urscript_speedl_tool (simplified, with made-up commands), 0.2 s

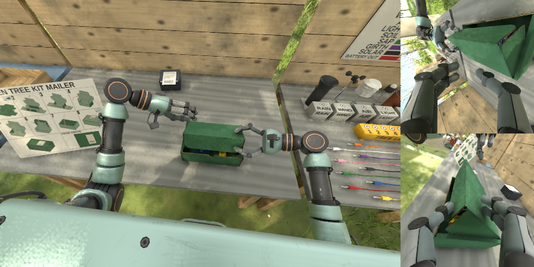R 143 511 311, -92 32 25, 11 -40 91, 50, tips 0 -34 146, 12 32 146, -12 34 147. L -38 436 361, 83 55 5, -54 79 28, 29, tips 0 24 145, 12 -23 146, -12 -23 147. Base. Head 7 56. Camera 660, 0 83 56, 100 0 0

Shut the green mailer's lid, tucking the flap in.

right: speedl(in_tool([-0.001, -0.001, -0.003, 0.00, 0.00, 0.00]), a=5)
right: rq_move(185)
right: set_thumb([0.000, 0.000, 0.000])
right: set_index([0.000, 0.000, 0.000])
right: set_middle([0.000, 0.000, 0.000])
left: speedl(in_tool([0.021, -0.028, 0.052, 0.00, 0.00, 0.00]), a=5)
left: rq_move(196)
left: set_thumb([0.000, 0.000, 0.000])
left: set_index([0.000, 0.000, 0.000])
left: set_middle([0.000, 0.000, 0.000])
set_base([0.000, 0.000, 0.00])
set_head([0.00, 0.00])
